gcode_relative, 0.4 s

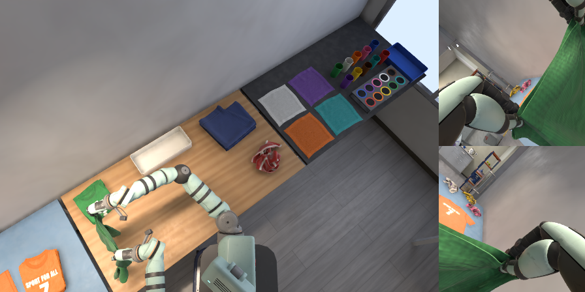R 645 -231 1297, 38 9 -92, 89 22 39, 0, tips 13 35 105, 18 41 105, 3 38 106. L 512 -62 1299, 38 8 -92, -90 -18 -39, 0, tips 11 -36 105, 18 -41 105, 4 -41 104. Base. Camera 174 15 2662, -4 -39 -92, -100 -2 5

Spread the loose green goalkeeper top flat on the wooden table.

T1 G91 G1 X-1.8 Y-2.0 Z0.2 A0.1 B-0.1 C0.0 S0.0
T2 G91 G1 X-1.6 Y-2.1 Z0.4 A0.1 B-0.1 C0.0 S0.0
M100 (base) -37.1 -29.3 0.0
